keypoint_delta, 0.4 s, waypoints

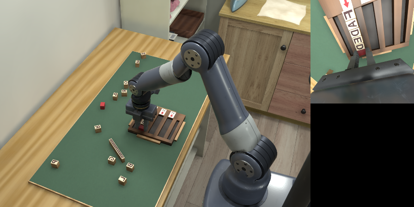R -46 1033 930, 0 100 1, 92 0 -39, 23. Base. Camera 1079, 0 70 72, 100 -1 0

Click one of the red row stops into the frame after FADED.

R500511499513500496489500506 B500500500
